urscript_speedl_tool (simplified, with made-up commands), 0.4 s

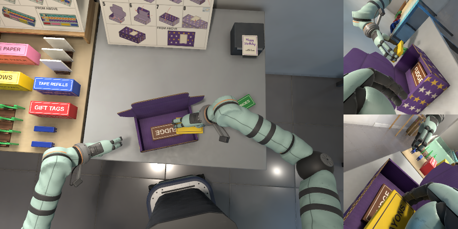R 60 854 125, 0 100 0, -100 0 -1, 81, tips 12 -13 102, 18 89 104, 4 89 105. L -205 839 53, 13 97 21, -91 20 -36, 30, tips 13 -18 104, 18 -61 105, 4 -60 105. Base. Camera 1745, 0 98 19, 100 0 0

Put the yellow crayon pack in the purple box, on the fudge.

right: speedl(in_tool([0.015, 0.175, 0.042, -0.01, 0.01, -0.41]), a=5)
right: rq_move(16)
right: set_thumb([0.003, -0.001, 0.000])
right: set_index([0.000, 0.000, 0.000])
right: set_middle([0.000, 0.000, 0.000])
left: speedl(in_tool([0.000, 0.001, 0.000, 0.01, 0.00, 0.00]), a=5)
left: rq_move(162)
left: set_thumb([0.000, 0.000, 0.000])
left: set_index([0.000, 0.000, 0.000])
left: set_middle([0.000, 0.000, 0.000])
set_base([0.000, 0.000, 0.000])
